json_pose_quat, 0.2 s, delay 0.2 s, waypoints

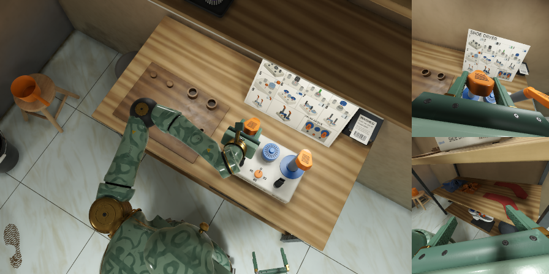R 287 -258 702, 68 63 -37, 70 -71 5, 110. L 545 78 1157, 83 9 -55, 11 -99 1, 54. Base. Camera 148 -31 2266, 24 18 -95, 60 -80 0
{"right": {"position": [0.287, -0.258, 0.702], "rotation": [0.192, -0.762, -0.326, -0.525], "gripper": 0.110}, "left": {"position": [0.545, 0.078, 1.157], "rotation": [0.021, -0.879, -0.053, -0.472], "gripper": 0.054}, "base": [0.000, 0.000, 0.000]}

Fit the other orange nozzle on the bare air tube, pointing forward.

{"left": {"position": [0.546, 0.078, 1.147], "rotation": [0.019, -0.879, -0.049, -0.473], "gripper": 0.044}, "base": [0.000, 0.000, -0.001]}
